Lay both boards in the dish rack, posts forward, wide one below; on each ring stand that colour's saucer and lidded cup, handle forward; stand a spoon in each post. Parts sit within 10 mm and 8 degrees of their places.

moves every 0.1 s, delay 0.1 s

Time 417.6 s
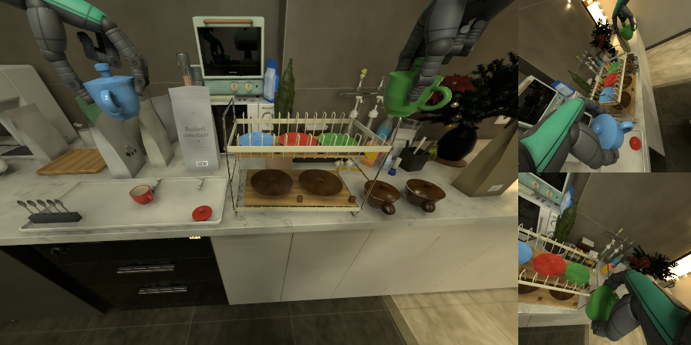C537 R557514323502600506539493592054t515514624i524582625m507582625r489543556l478542551e610508258 L442514324506600504417507444053t515489624i524421625m506420625r490457556l478458551e382528265 E500530

B498465498
B499472499
B500480499
B500488499
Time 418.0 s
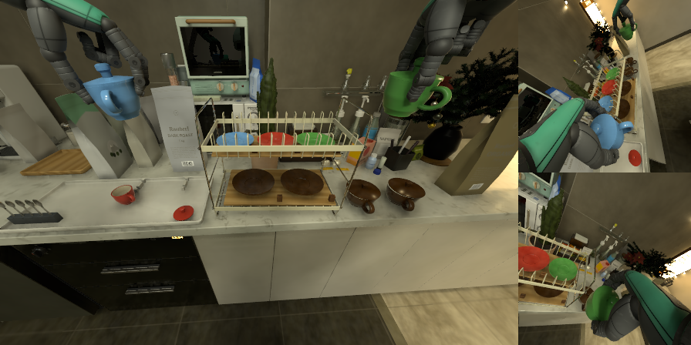C537 R557514323502600506539493592054t515514624i524582625m507582625r489543556l478542551e610508258 L442514324506600504417507444053t515489624i524421625m506420625r490457556l478458551e381528265 E500530

hold
hold
hold
hold
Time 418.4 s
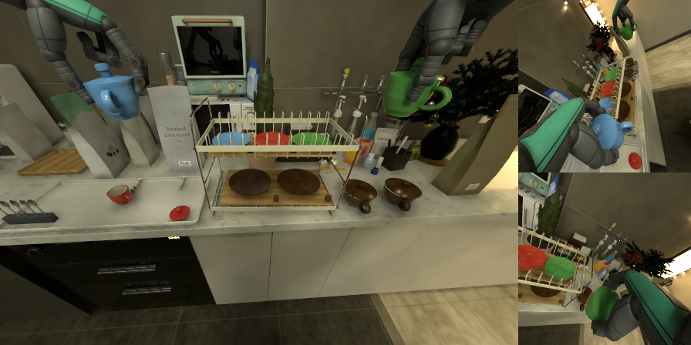C537 R557514323502600506539493592054t515514624i524582625m507582625r489543556l478542551e611508258 L442514324506600504417507444053t515489624i524421625m506420625r490457556l478458551e382528265 E500530

hold
hold
hold
hold
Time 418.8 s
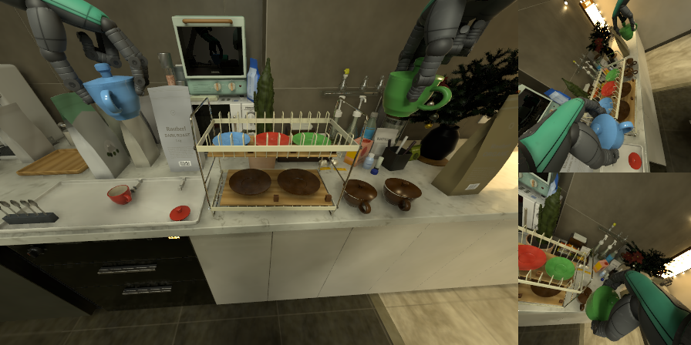C537 R557514323502600506539493592054t515514624i524582625m507582625r489543556l478542551e611508258 L442514324506600504417507444053t515489624i524421625m506420625r490457556l478458551e382528265 E500530

hold
L511500508500503500500
L524501517500507501500
L537503527500511502500
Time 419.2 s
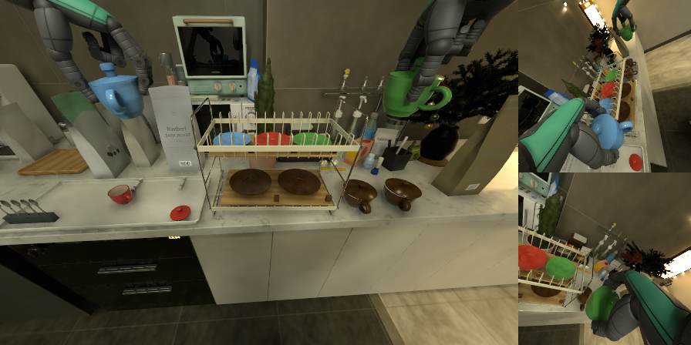C537 R557514323503600506539493592054t515514624i524582625m507582625r489543556l478542551e611508258 L445514326507600504416508446053t515489624i524421625m506420625r490457556l478458551e383527266 E500530

L542504531500512502500
L544504533500513502500
L543503532501512502500
L543503532501513501500e542488529
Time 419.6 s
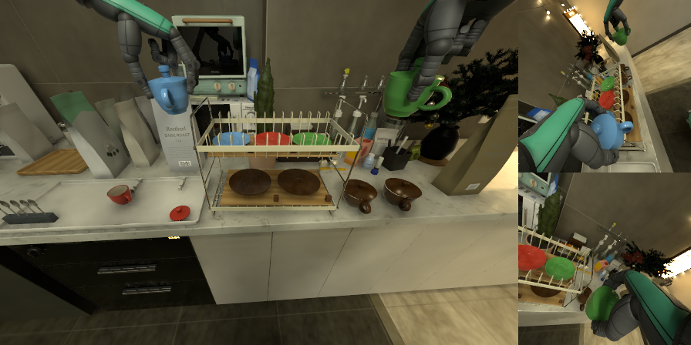C537 R557514323503600506539493592054t515514624i524582625m507582625r489543556l478542551e611508258 L461516338504600502408504461053t515489624i524421625m506420625r490457556l478458551e396525279 E500530

L543503533501512501500
L538507537500511501500
L532510541501508501500
L520515544501505501500
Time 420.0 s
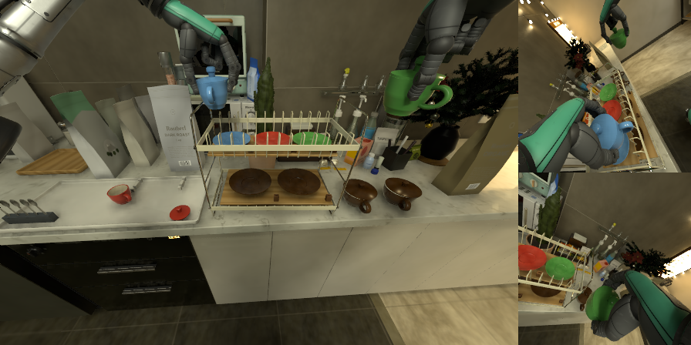C537 R557513323503600506539493592054t515514624i524582625m507582625r489543556l478542551e611508258 L477518352503600501403503477053t515489624i524421625m506420625r490457556l478458551e415520290 E500530

L510516544
Rt502522496 L503514534
L501508524
L500505516
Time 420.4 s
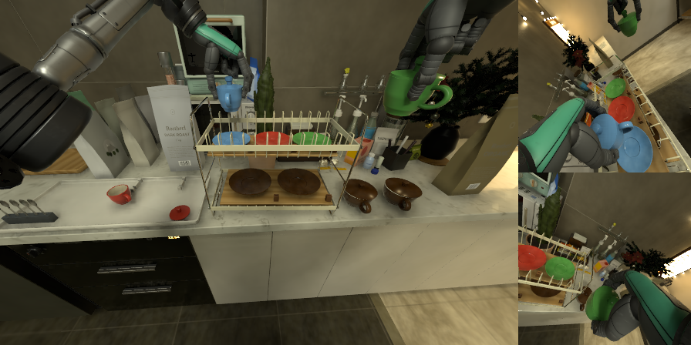C537 R557514323503600506539493592054t515514624i524582625m507582625r489543556l478542551e611508258 L482524367502600501402502480053t515489624i524421625m506420625r490457556l478458551e436515294 E500530

L500503508e535485494
Le516493496
hold
hold
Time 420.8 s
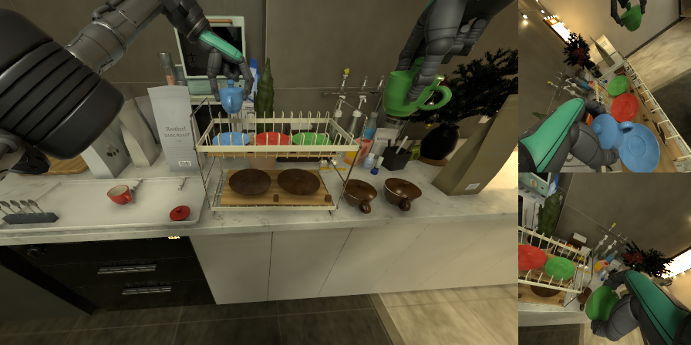C537 R557514323502600506539493592054t516514624i524582625m507582625r489543556l478542551e611508258 L482526371502600502402503480053t515489624i524421625m506420625r490457556l478458551e448510293 E500530

hold
hold
hold
L499505499e473514506
L498513496
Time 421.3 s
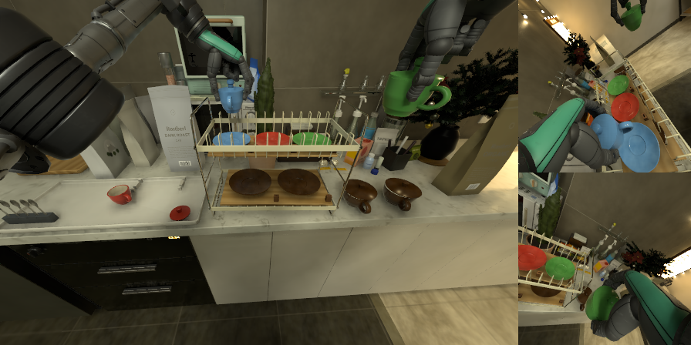C537 R557514323503600506539493592054t516514624i524582625m507582625r489543556l478542551e611508258 L482526371502600502402503480053t515489624i524421625m506420625r490457556l478458551e449510292 E500530

L496520494
L495526492500501499500
L496532491
L497531492
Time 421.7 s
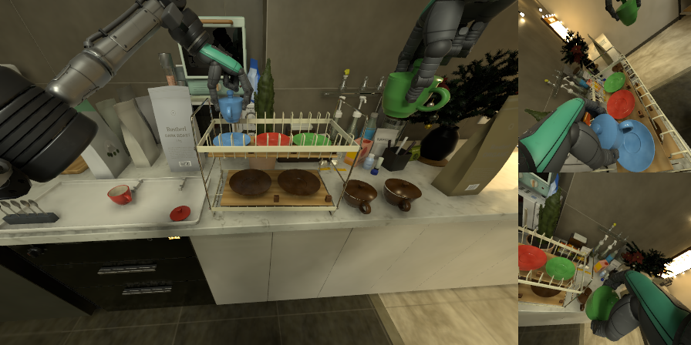C537 R557514323503600506539493592054t516514624i524582625m507582625r489543556l478542551e611508258 L481533369502600503402502480053t515489624i524421625m506420625r490457556l478458551e432521295 E500530

L499524495
L500518498
L501516499499500500500
L500510500
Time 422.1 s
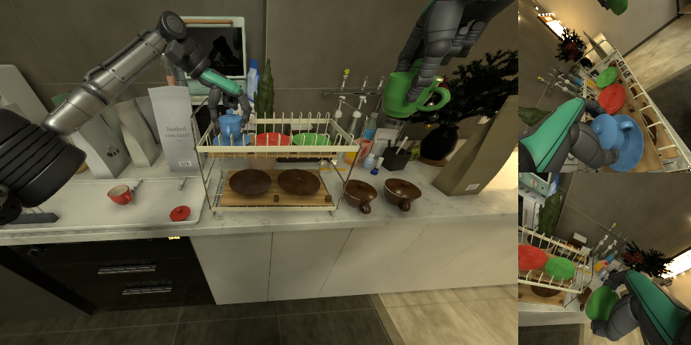C537 R557514323502600506539493592054t516514624i524582625m507582625r489543556l478542551e611508258 L480544368502600503402503480053t515489624i524421625m506420625r490457556l478458551e424530295 E500530

hold
hold
hold
hold
L500499499
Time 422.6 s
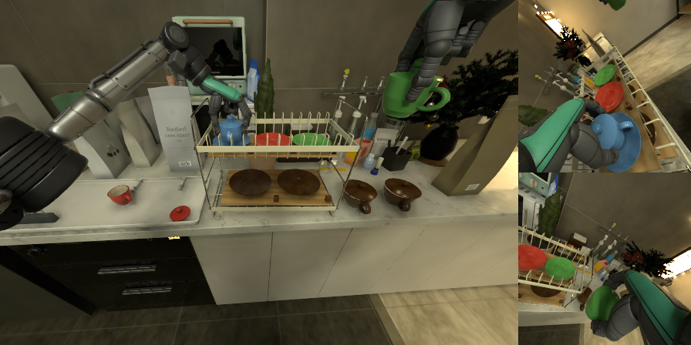C537 R557514323503600506539493592054t516514624i524582625m507582625r489543556l478542551e611508258 L480547368502600502402503480053t515489624i524421625m506420625r490457556l478458551e423532295 E500530

L500500499
L500502499
L500503500
L500503500
L500499499
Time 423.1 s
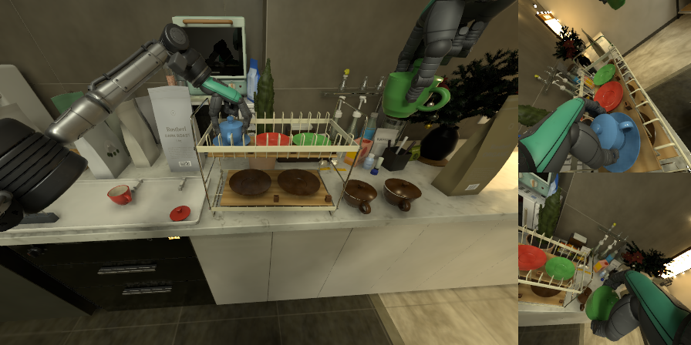C537 R557514323503600506539493592054t516514624i524582625m507582625r489543556l478542551e611508258 L480548368502600502402503480053t515489624i524421625m506420625r490457556l478458551e423533295 E500530

hold
Rt500522496 L500499500
hold
hold
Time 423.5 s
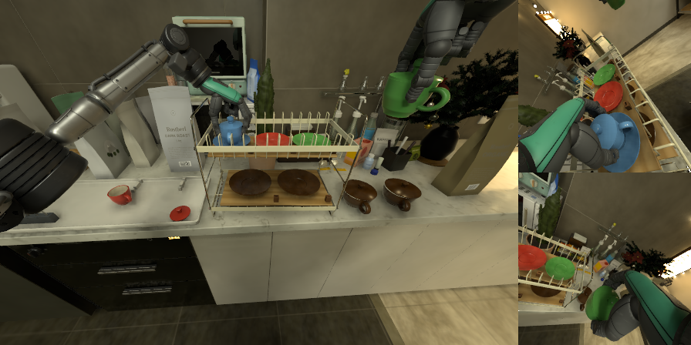C537 R557514323503600506539493592054t515514624i524582625m507582625r489543556l478542551e611508258 L480548368502600502402502480053t515489624i524422625m506420625r490457556l478458551e423533295 E500530

hold
Lt500479498i500510499m499511498
Lt500491499i500505499m499505499
Lt500501500i499500500m501500500
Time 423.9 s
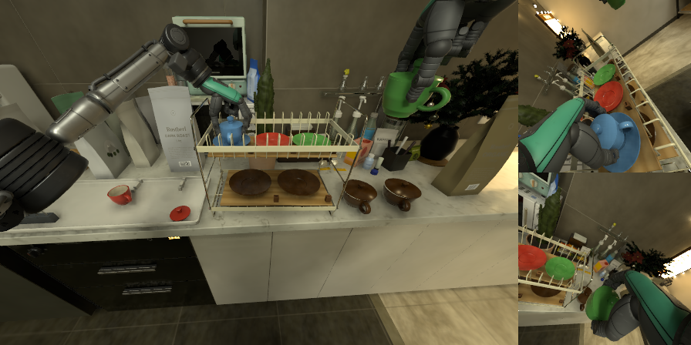C537 R557514323503600506539493592054t515514624i524582625m507582625r489543556l478542551e611508258 L480548368502600502402503480053t515489625i525422625m506420625r490457556l478458551e423532295 E500530

Li499499500m501499500
Lt500501500i500498500m500498500
Lt500501500i500497500m500498500
Lt500503500i500496500m500496500
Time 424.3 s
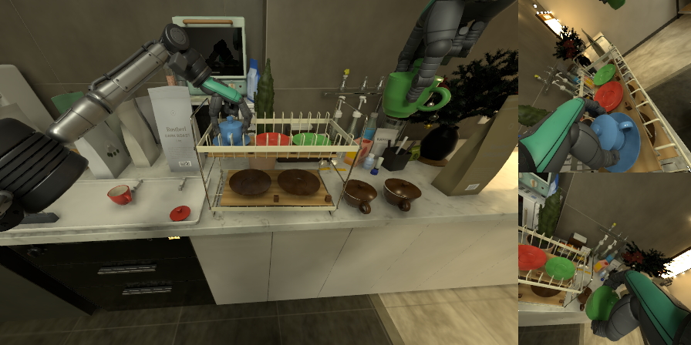C537 R557514323503600506539493592054t515514624i524582625m507582625r489543556l478542551e611508258 L480548368502600502402503480057t515491624i524420625m507419625r490457556l478458551e423532295 E500530

Lt500508500i500490500m500491500r500502503l501502502
Li500490500m500491500r500503504l501503503
Lr500502507l500501504
Lt500501500l500501503
